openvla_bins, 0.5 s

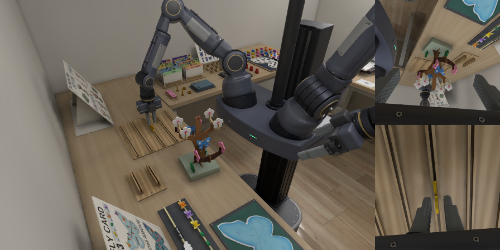R -177 -18 1193, 4 81 58, 87 -32 38, 18. L 326 47 631, -49 36 79, -64 47 -61, 110. Base. Camera 731, -4 -81 -58

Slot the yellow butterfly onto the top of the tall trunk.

126 145 139 128 128 128 41 128 128 128 128 128 128 255 128 128 128
